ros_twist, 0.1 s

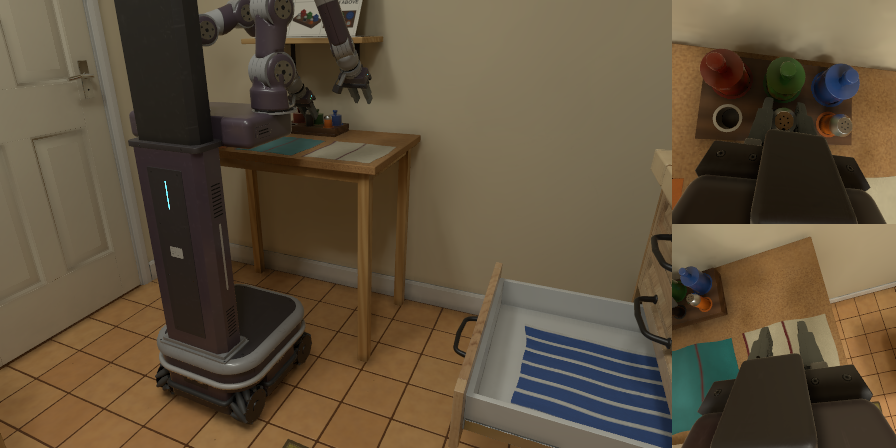R 451 -300 954, 64 -4 -77, -7 -100 -1, 38. L 620 4 854, 65 -5 -76, -7 -100 0, 32. Base. Camera -1068 -939 1167, 83 41 -38, 44 -90 -2

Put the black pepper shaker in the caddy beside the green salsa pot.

right_twist: {linear: {x: 0.000, y: 0.000, z: 0.000}, angular: {x: 0.00, y: 0.00, z: 0.00}}
right_gripper: {position: 0.038}
left_twist: {linear: {x: 0.000, y: 0.001, z: -0.022}, angular: {x: 0.00, y: 0.00, z: 0.00}}
left_gripper: {position: 0.028}
cmd_vel: {linear: {x: 0.000, y: 0.000}, angular: {z: 0.00}}
